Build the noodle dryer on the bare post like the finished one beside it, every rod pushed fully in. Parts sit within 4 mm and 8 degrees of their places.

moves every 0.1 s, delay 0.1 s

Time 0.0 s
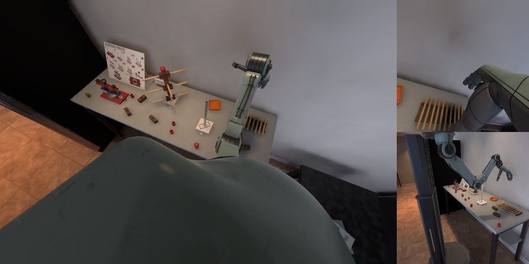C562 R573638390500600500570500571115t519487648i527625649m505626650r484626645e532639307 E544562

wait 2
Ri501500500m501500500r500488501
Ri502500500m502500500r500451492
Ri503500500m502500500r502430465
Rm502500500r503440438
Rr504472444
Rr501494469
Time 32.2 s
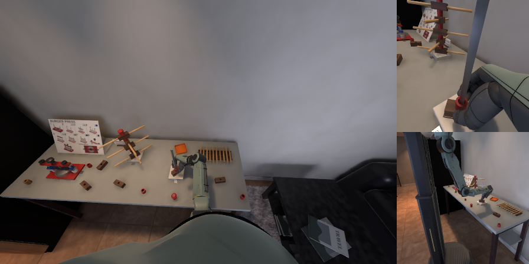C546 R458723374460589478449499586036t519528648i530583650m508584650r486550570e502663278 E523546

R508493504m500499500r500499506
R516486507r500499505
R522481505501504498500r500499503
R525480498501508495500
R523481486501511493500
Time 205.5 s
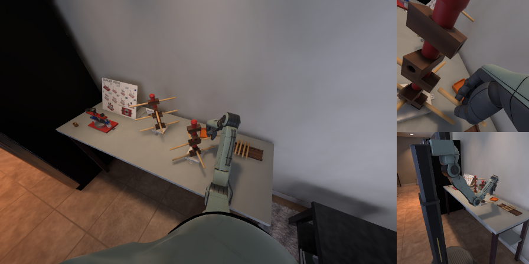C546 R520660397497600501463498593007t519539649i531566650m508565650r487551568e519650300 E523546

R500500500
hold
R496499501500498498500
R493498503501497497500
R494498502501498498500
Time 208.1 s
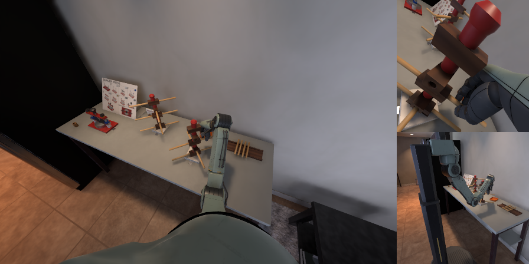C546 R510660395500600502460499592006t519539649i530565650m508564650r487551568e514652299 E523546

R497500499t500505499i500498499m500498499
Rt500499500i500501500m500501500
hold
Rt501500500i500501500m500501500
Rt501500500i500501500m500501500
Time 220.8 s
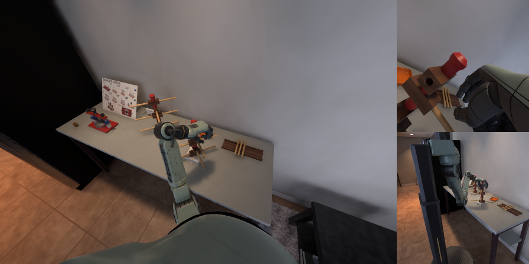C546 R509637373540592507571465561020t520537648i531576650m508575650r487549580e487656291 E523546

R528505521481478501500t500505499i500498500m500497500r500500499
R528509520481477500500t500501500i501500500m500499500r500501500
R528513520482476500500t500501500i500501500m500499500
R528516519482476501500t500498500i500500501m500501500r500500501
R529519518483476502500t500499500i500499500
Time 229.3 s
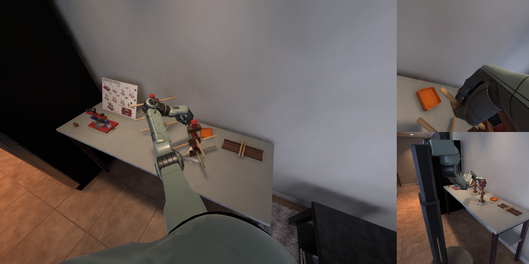C546 R483645415540591500583463542007t519538649i531565650m508563650r487551568e469623321 E523546

hold
hold
hold
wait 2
R502499495501500500500
R503499490t500516495i499493497m499492496
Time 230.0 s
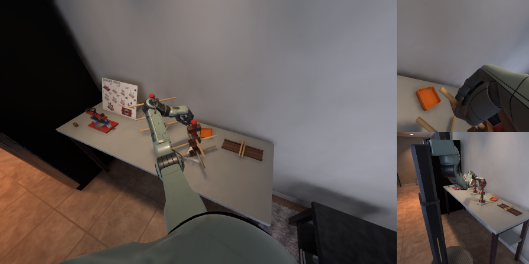C546 R483645415540591500583463542007t519538649i531565650m508563650r487551568e469624321 E523546

R504499489t500517495
R504499491t500519494i498491497m499490495
R502500494
R501501497500500500500
R501500499
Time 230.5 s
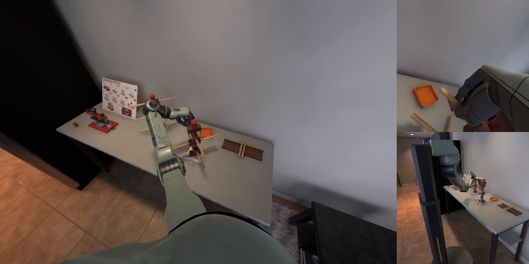C546 R484645410540592501583463541006t519538649i530564650m508563650r487551568e470628318 E523546

R501499499
R501500498499500500500
Rt500514496i499494498m500493497
R501500498t500505499i500498499m500497499
R502500497t500499500i500501500m499500500
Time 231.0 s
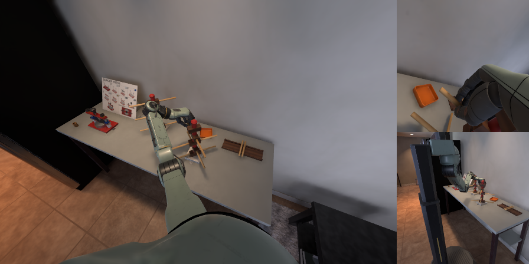C546 R484645410540592501583463542006t519538649i530565650m508563650r487551568e470629317 E523546

Rm499501500
Rt499499500
Ri500501500m500501500
Rt499497500i500503500m500503500
Rt499494499i500509499m500508499r500499503
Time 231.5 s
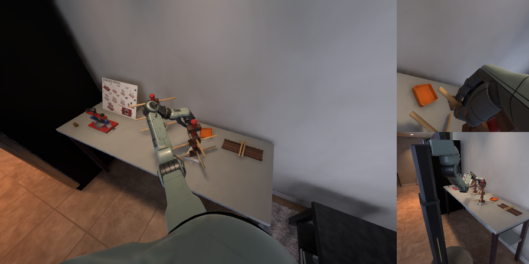C546 R485645409540592501583463542011t519536649i531566650m508565651r487551568e471629317 E523546

Rt500493499i500511499m500513499r500498507
Rt500497500i500509500r500497508
R500499500t501500500r500498508
R497492502499500500500t501503500m501502500
R495484505498499501500r500500503
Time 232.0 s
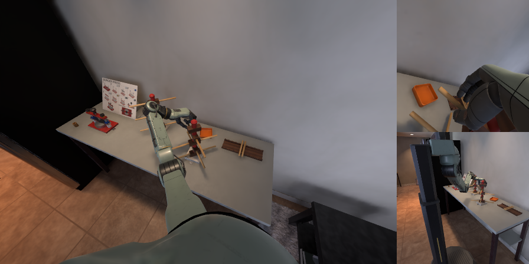C546 R485644409540592500583463542028t519531648i531578650m508578650r487548577e471629317 E523546

R500483507494496503500t500503500
R509487508490492506500r500500501
R518490509487488508500
R525492508485485509500t500500501i500499500m500499500
R528494507485482509500t500503500i500497500m500497500
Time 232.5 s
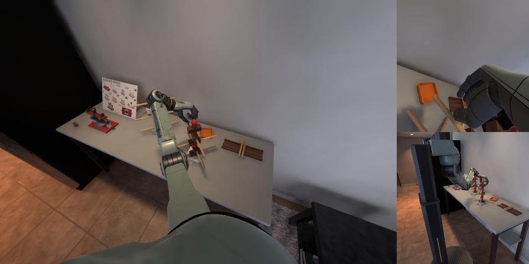C546 R489638413532594489579480559025t519534648i531578650m509578650r487548579e473623323 E523546

R530496506485480509500t500502500i500498500m500499500
R533499504485478508500t501508498i500496499m499496499r500501498
R535502502486477507500t500502500i500499500m500499500r500500501
R536506501487477507500t500504499i500498499m500498499r500500499
R536509499487477506500t499497501i500501501m500500501r500500501
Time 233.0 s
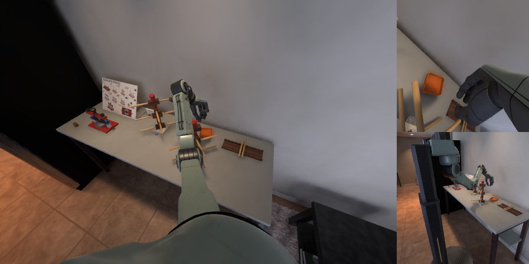C546 R508637415526593472545514588017t520539648i531574650m508575649r487548579e492622328 E523546

R537512497488476506500t500501500i500499500m500499500
R538516496489476506500t500506498i500497499m500497499r500500498
R539518495490476506500t500499500i501500500m500501500r500500501
R539519494491476506500i500501501m500501501r500500501
R539520492493476506500i500502501m500502501
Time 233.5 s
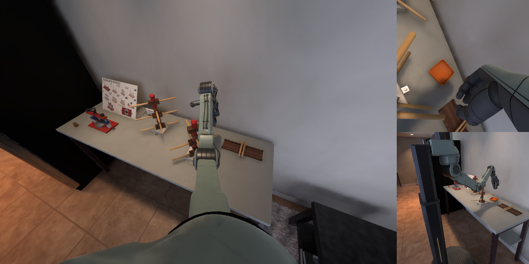C546 R527645412530589466504535594014t520541647i531573649m508574649r487548579e507622329 E523546

R539522491494476507500
R538523490495476508500
R538523489496476508500
R537524489498476508500
R536525488499477509500
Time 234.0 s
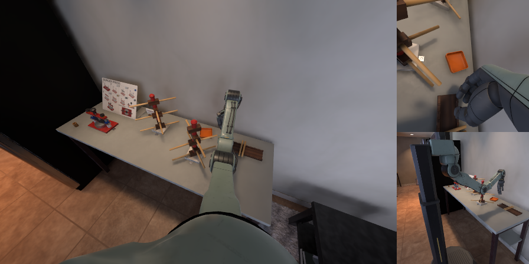C546 R550659407532591473452540578018t519537648i531574650m508575650r487549580e527624324 E523546

R535525487501477509500
R535526487503477509500
R533527486504478510500
R532527486506480510500
R529527487507482509500
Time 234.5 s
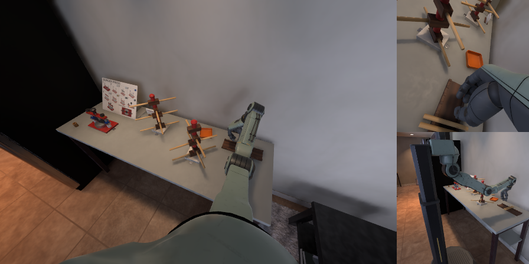C546 R568674400523597490418525552018t519537648i531574650m508575650r487549580e543623318 E523546

R523526488507485507500
R514522493505491505500
R506519497503496502500
R502511499
hold
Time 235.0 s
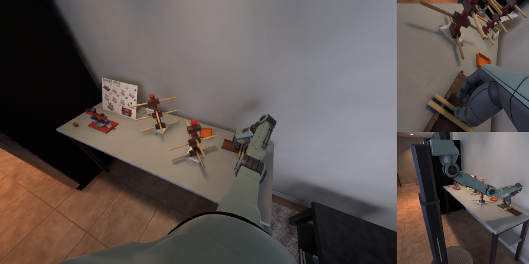C546 R575685397516599501409514540018t519537648i531574650m508575650r487549580e549621316 E523546

R500499500500500500500
hold
R500501500
R499509500
R498516501
R498517501
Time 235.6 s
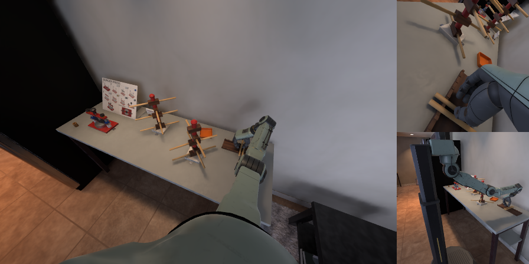C546 R574687397516599501409514540018t519537648i531574650m508575650r487549580e549621316 E523546

R499514501i500498500m500499500
R501508500t500504501i500495500m500495500
Rt500499501i500494500
Ri500494500m500495500
Ri500494500m500495500
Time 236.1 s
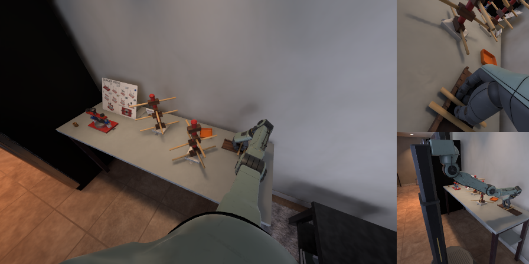C546 R574693397516599501409514540013t519539649i531570650m508571650r487549580e550620317 E523546

Ri500494500m500495500
Ri500495500m500495500
Rt500504499i500498499m500499499
Rt501509498i499497499m500499499r500500499
Rt501514497i499496498m500497498r500500496
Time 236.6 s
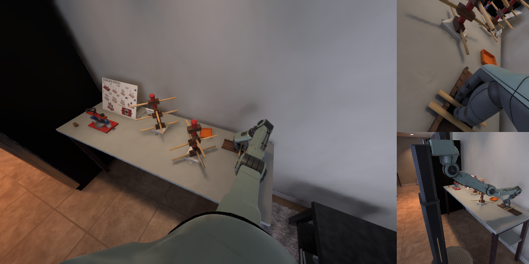C546 R574693397516599501409514540009t519536649i531564651m508565650r487549580e550620317 E523546

R500493500t502514497i498494498m499495498
R498483501r500500496
R491474506500499499500i498492497m499493497r500500497
R483468511r500500497
R473462516500499498500r500500497
